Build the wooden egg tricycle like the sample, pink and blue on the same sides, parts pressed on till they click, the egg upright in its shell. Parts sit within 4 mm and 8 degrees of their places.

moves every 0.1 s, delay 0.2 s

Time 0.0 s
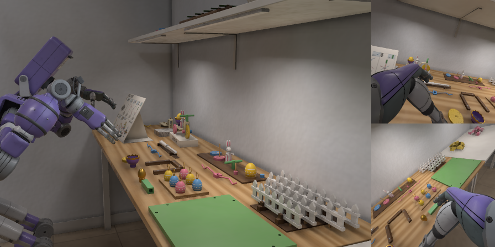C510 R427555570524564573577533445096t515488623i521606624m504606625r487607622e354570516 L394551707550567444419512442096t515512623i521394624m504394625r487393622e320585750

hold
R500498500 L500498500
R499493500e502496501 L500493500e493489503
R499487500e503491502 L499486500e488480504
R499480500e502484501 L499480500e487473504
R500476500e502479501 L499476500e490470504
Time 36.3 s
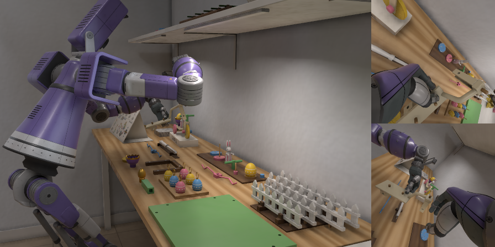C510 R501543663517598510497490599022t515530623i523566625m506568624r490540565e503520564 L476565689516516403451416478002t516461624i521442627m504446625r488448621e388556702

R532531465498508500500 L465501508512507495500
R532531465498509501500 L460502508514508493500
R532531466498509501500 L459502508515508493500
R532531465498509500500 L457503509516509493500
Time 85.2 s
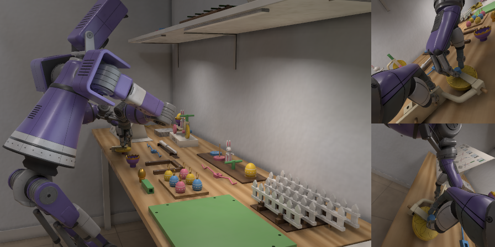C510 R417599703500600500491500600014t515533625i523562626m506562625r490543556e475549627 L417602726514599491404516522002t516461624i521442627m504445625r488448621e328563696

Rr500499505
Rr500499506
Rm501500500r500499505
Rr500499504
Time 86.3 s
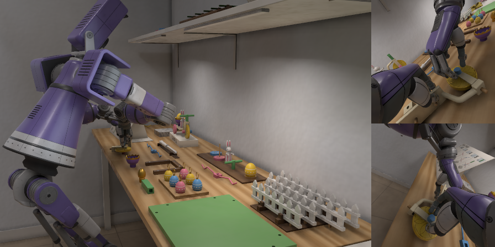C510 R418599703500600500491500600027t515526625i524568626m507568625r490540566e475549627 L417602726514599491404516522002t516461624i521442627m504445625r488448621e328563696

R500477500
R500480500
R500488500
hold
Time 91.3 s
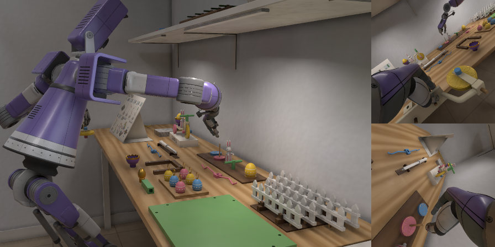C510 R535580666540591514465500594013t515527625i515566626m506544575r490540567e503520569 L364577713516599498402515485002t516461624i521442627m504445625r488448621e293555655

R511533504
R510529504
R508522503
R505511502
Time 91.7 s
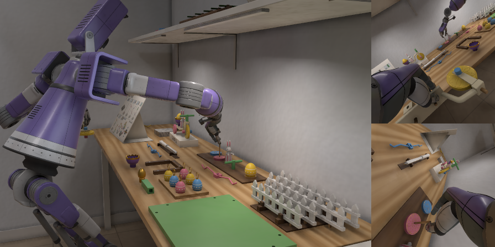C510 R539590667539591514465500594013t515527625i515566626m506544575r490540567e503525573 L364577713516599498402515485002t516461624i521442627m504445625r488448621e293555655

R502504500
hold
hold
R500500500
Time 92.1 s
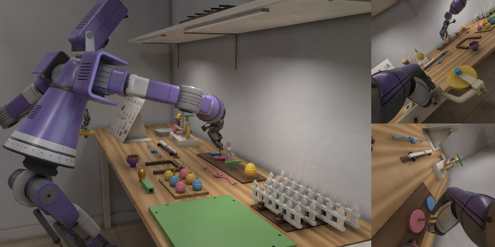C510 R541596668540591514465500594013t515527625i515566626m506544575r490540567e502529576 L364577713516599498402515485002t516461624i521442627m504445625r488448621e293555655

hold
hold
hold
R499500500
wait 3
Rt500506500i501494500
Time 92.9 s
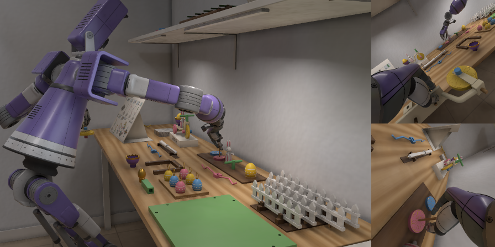C510 R541596668540591514465500594013t515527625i515566626m506544575r490540567e502529576 L364577712516599498402515485002t516461624i521442627m504445625r488448621e293555655

hold
Rt500506500i500494500
Rt500505500i500494500
Rt500505500i500494500
Rt500505500i501494500
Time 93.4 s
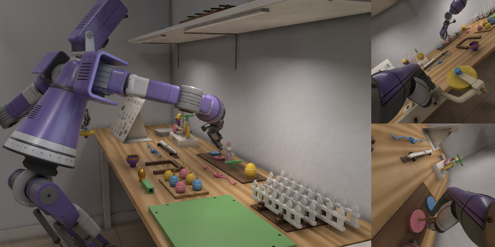C510 R541596668540591514465500594003t515534625i516560626m506544575r490540567e502529576 L364577712516599498402515485002t516461624i521442627m504445625r488448621e293555655

Rt500505500i501494500
Rt500503499i501496499m500500499r500500499
Rt500507497i501492497m500500498r500500498
Rt501509497i501492497m500500497r500500497
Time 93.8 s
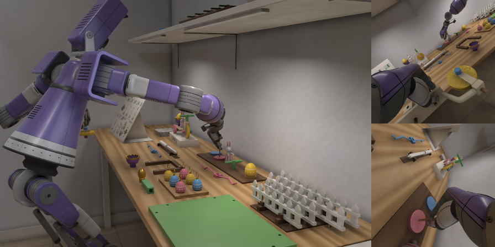C510 R541596668540591514465500594000t515537625i516555627m506544575r490540567e503529575 L364577712516599498402515485002t516461624i521442627m504445625r488448621e293555655

Rt502511496i501495497m500500497r500500497
Rt502510497i501496498m500500497r500500497
Rm500500497r500500497
Rt501511497m500500497r500500497
Ri500496498m500500497r500500497
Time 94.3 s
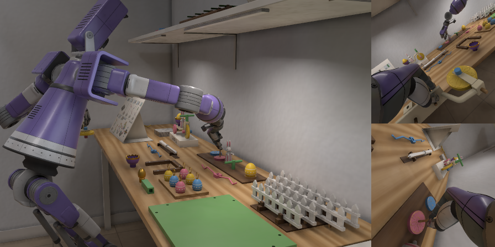C510 R541596668540591514465500594000t515536625i517551625m506544570r490540562e503529575 L364577712516599498402515485002t516461624i521442627m504445625r488448621e293555655

Rt501506498i500498499m500500499r500500499
Rt501500500i500501500m500500502r500500502
Rt500499500
Rt500499500i500502501
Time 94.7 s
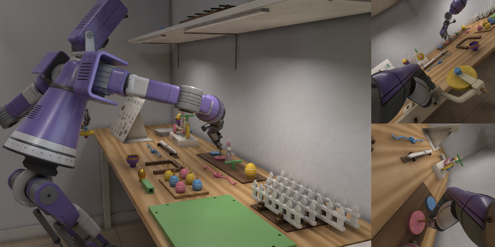C510 R541596668540591514465500594000t515535625i517551625m506544568r490540560e503529575 L364577712516599498402515485002t516461624i521442627m504445625r488448621e293555655

Rt500499500i499503501
Rt500498499i499505501
Rt500493499i498513500m500500502r500500502
Rt500490499i498515500m500500503r500500503
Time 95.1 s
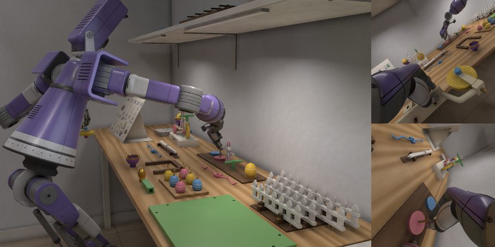C510 R541596668540591514465500594001t515532625i516553626m506544570r490540562e502529576 L364577712516599498402515485002t516461624i521442627m504445625r488448621e293555655

Rt500494500i499511499m500500503r500500503
Rt501499500m500500502r500500502
Rt500503500
Rt500503500m500500501r500500501
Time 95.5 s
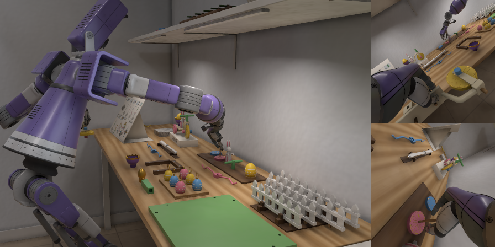C510 R541596668540591514465500594016t515524624i515566626m506544573r490540565e502529576 L364577712516599498402515485002t516461624i521442627m504445625r488448621e293555655

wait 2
R498495499
R495487498
R492476497e502484489
R489468496e502480486
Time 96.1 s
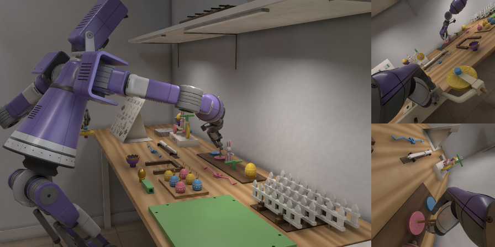C510 R540595667540591514465500594013t515527624i515566626m506544574r490540566e503528575 L364577713516599498402515485002t516461624i521442627m504445625r488448621e293555655

R489467496
R491474497
R495483498
R498492499
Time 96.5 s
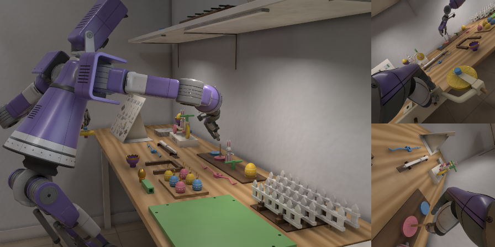C510 R536583666540591514465500594013t515527624i515566626m506544574r490540566e503522570 L364577712516599497402515485002t516461624i521442627m504445625r488448621e293555655

hold
hold
R503510501
R507520501
